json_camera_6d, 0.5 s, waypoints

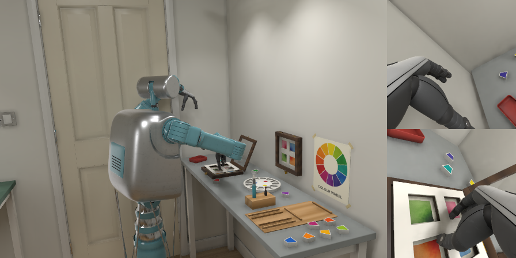R 173 234 1906, 5 98 18, 46 -19 87, 19, tips 15 23 125, 15 71 125, 6 44 67. L -27 -145 2145, 5 98 18, -82 15 -55, 96, tips 15 12 123, 21 -106 124, 4 -106 125. Base. Camera 622, -5 -98 -18
{"right": {"position": [0.173, 0.234, 1.906], "rotation": [-0.884, -0.041, 0.465, 0.464, -0.186, 0.866], "gripper": 0.019, "thumb": [0.015, 0.023, 0.125], "index": [0.015, 0.071, 0.125], "middle": [0.006, 0.044, 0.067]}, "left": {"position": [-0.027, -0.145, 2.145], "rotation": [0.568, 0.120, -0.815, -0.822, 0.147, -0.551], "gripper": 0.096, "thumb": [0.015, 0.012, 0.123], "index": [0.021, -0.106, 0.124], "middle": [0.004, -0.106, 0.125]}, "base": [0.000, 0.000, 0.000]}

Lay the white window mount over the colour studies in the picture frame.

{"right": {"position": [0.174, 0.238, 1.907], "rotation": [-0.888, -0.040, 0.458, 0.457, -0.187, 0.870], "gripper": 0.004, "thumb": [0.015, 0.030, 0.123], "index": [0.015, 0.066, 0.124], "middle": [0.006, 0.044, 0.067]}, "left": {"position": [-0.028, -0.146, 2.145], "rotation": [0.567, 0.121, -0.815, -0.822, 0.146, -0.551], "gripper": 0.096, "thumb": [0.015, 0.012, 0.123], "index": [0.021, -0.106, 0.124], "middle": [0.004, -0.106, 0.125]}, "base": [0.000, 0.000, 0.000]}
